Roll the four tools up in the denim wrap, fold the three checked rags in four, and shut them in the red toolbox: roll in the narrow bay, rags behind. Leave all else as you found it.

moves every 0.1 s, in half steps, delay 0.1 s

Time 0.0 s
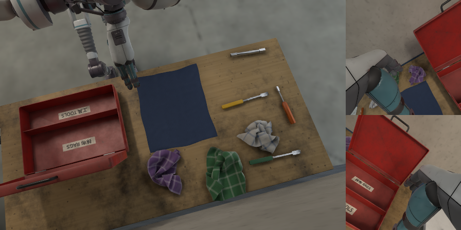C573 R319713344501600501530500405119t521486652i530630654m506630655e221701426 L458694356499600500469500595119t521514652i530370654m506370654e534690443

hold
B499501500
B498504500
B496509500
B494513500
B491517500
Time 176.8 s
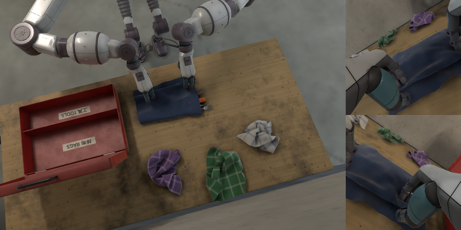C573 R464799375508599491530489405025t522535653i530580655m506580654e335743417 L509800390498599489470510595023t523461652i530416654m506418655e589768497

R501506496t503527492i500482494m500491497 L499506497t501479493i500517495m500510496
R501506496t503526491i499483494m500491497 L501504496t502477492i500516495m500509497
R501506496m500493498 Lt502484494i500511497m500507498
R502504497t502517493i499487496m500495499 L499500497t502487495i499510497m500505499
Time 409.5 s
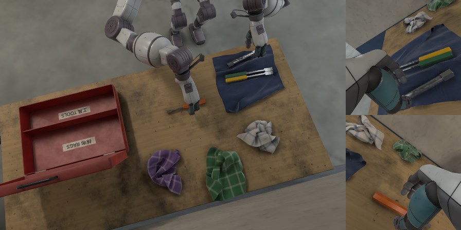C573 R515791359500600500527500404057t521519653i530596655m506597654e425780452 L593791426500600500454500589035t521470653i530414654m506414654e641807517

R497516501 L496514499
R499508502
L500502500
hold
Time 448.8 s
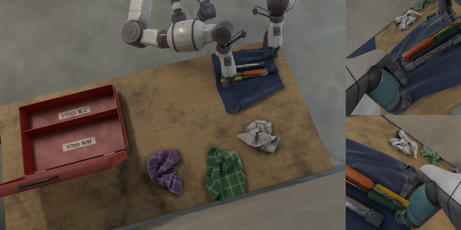C573 R561798394500600500516500401035t521532653i530586654m506588654e448779445 L615800430500600498482502598025t522465652i530420654m506419655e656809541

hold
hold
hold
hold
hold
Rt502515497
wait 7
Rm500495498
hold
hold
Rt503515497m500495499
hold
hold
hold
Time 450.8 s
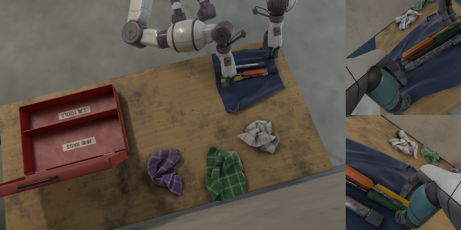C573 R561798394500600500516500401035t522532653i530586654m506587654e448779445 L615800430500600498482502598025t522465652i530420654m506419655e656809541

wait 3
Rt501510498i500494499m500497499
Rt500502500i500499500m500499500
Rt500499500i500501500m500501500
hold
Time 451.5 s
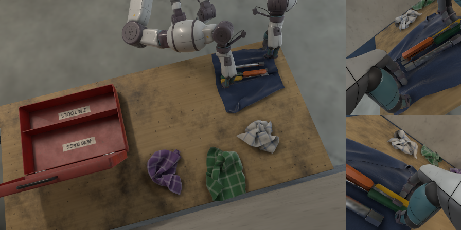C573 R561798394500600500516500401037t522530653i530587655m506588654e448779445 L615800430500600498482502598025t522465652i530420654m506419655e656809541

Rt500499500i500501500m500501500
Ri500501500m500501500
Rt500497500i500504500m500504500
Rt500493500i500505500m500505500
Rt500494500
Ri500501500m500501500
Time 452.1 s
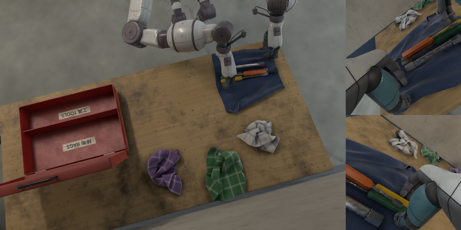C573 R561798394500600500516500401047t522525653i530592655m506593654e448779445 L615800430500600498482502598025t522465652i530420654m506419654e656809541

hold
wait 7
R501496498
R500490500
R502478501
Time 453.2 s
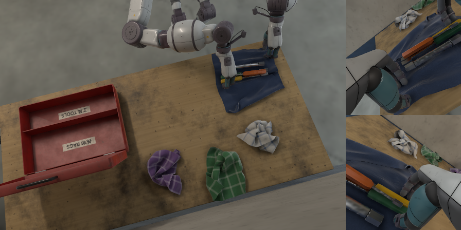C573 R561798394500600500516500401050t522523653i530593655m506593654e448779445 L615800430500600498482502598025t522465652i530420654m506419655e656809541

R501472506
R500468514500498500500
R498470528e495484494
R495474543497498501500
